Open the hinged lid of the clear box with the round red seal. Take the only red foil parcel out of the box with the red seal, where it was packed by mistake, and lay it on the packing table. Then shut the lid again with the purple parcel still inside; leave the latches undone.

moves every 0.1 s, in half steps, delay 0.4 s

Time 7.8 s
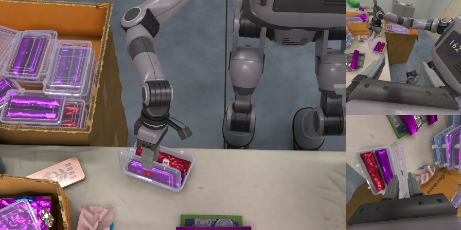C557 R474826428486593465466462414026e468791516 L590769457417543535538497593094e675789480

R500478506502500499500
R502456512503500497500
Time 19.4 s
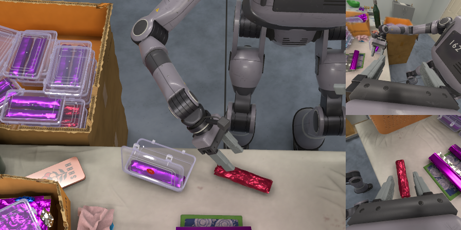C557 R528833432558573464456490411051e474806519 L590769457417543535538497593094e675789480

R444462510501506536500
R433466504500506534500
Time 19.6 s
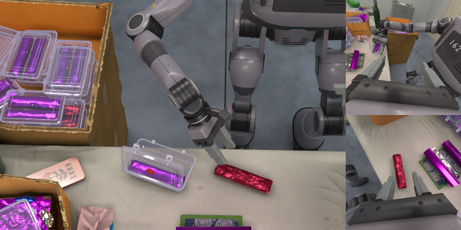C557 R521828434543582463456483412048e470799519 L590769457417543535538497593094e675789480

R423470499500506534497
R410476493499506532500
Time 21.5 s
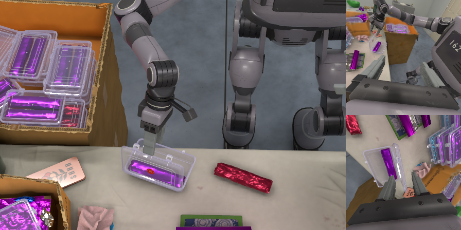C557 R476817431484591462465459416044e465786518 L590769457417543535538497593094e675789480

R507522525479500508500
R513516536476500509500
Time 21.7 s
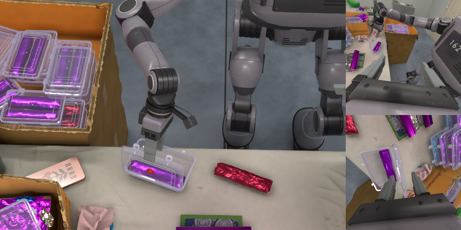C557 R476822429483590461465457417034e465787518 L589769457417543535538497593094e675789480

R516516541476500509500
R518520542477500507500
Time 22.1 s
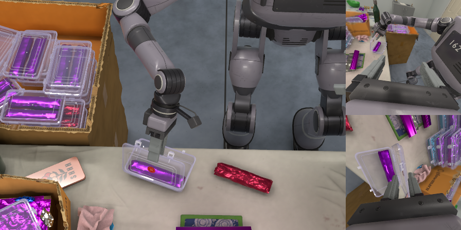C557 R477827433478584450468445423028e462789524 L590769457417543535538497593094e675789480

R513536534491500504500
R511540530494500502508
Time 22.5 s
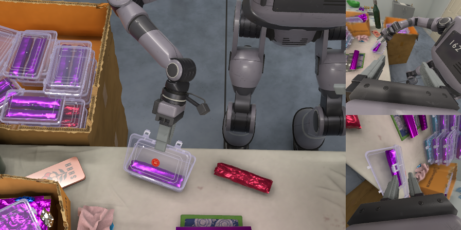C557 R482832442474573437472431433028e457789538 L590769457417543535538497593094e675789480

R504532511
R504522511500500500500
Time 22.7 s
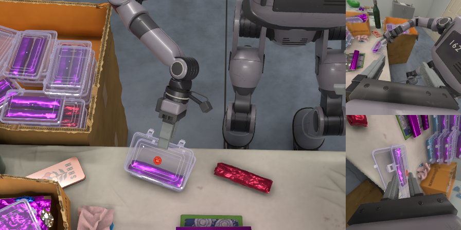C557 R483837446473571435473429435035e457789540 L590769457417543535538497593094e675789480

R504516509
R502514506
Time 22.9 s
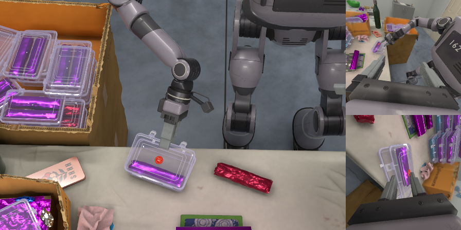C557 R484841448472571435473429435036e457790541 L590769457417543535538497593094e675789480

R501516502
R501516502
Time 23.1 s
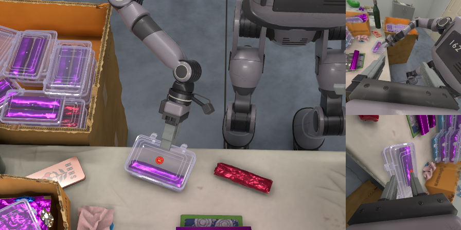C557 R484844449472570435473429435036e457791541 L589769457417543535538497593094e675789480

hold
hold
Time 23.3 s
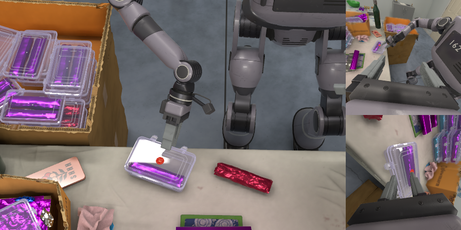C557 R485845449472570435473429435036e457792542 L590769457417543535538497593094e675789480

hold
R506494515500500500507
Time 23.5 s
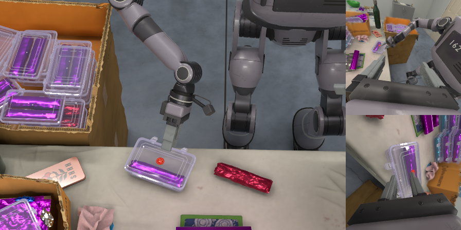C557 R485847450472571435473429435036e458792542 L590769457417543535538497593094e675789480

R510484526502500499521
R507462519509500496500
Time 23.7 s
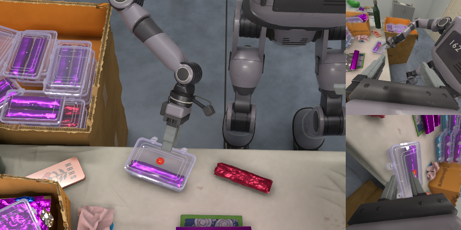C557 R485848450472571435473429435036e458792542 L590769457417543535538497593094e675789480

R501440502515500494537
R495430493517500494500
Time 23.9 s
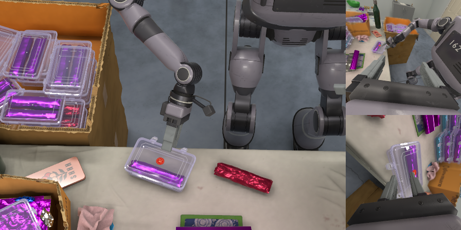C557 R485847451473571435473429435036e457792542 L589769457417543535538497593094e675789480

R494426489519500493528
R493426488519500493500
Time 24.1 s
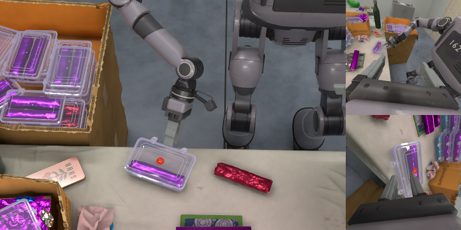C557 R486845453473572436472430434036e457791543 L590769457417543535538497593094e675789480

R495428487519498493507
R498444490515498494500
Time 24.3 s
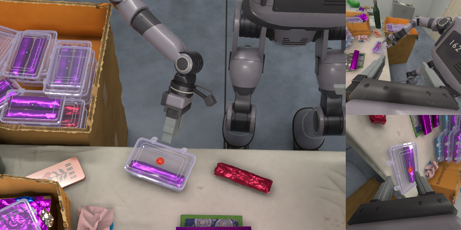C557 R486835453475577441470436429073e456787542 L590769457417543535538497593094e675789480

R497460493509500496500
R499480496
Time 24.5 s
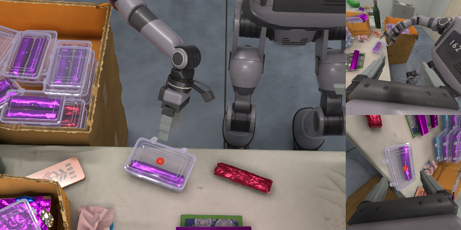C557 R485827451478582447468443425087e456785539 L590769457417543535538497593094e675789480

R499494498502500499500
hold
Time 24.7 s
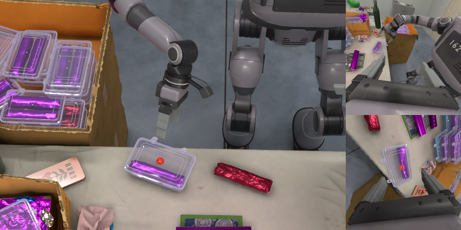C557 R485821450480585451467447422094e456784537 L590769457417543535538497593094e675789480

hold
hold
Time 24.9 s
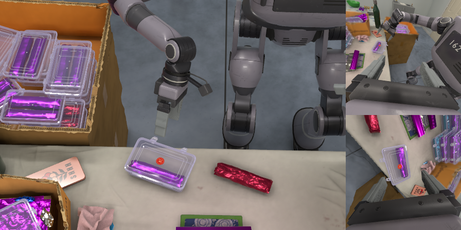C557 R485818450481586454467450420094e457784535 L590769457417543535538497593094e675789480

hold
hold
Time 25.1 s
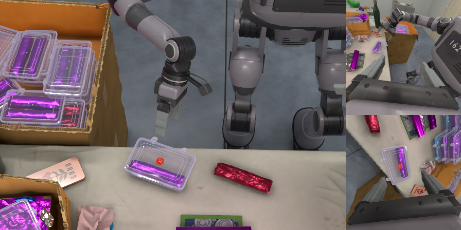C557 R485818450481587454467450420094e457784534 L590769457417543535538497593094e675789480

hold
hold
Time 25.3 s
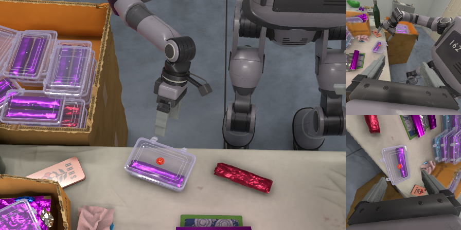C557 R485818450481587454467450420094e457784534 L590769457417543535538497593094e675789480

hold
hold
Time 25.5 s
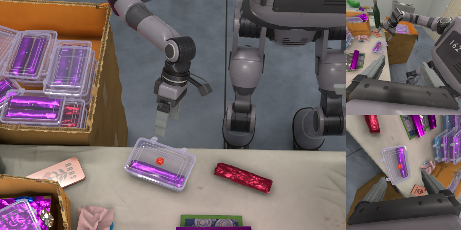C557 R485818450481587454467450420094e457784534 L590769457417543535538497593094e675789480

hold
hold
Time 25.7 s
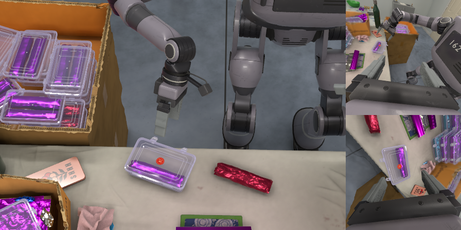C557 R485818450481587454467450420094e457784534 L590769457417543535538497593094e675789480

hold
hold
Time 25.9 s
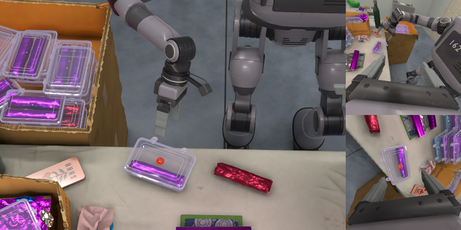C557 R485818450481587454467450420094e457784534 L590769457417543535538497593094e675789480

done
